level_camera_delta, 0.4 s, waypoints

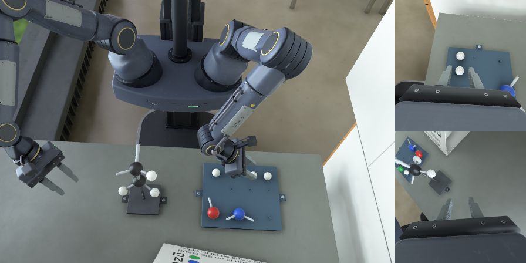R -329 879 372, 50 84 -22, -69 23 -69, 40. L 209 980 474, 64 77 -3, -4 0 -100, 40. Base. Camera 1043, 3 85 53, 100 -3 0

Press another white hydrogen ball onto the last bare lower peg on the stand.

R500500500 L503508500500500500500 B500500500
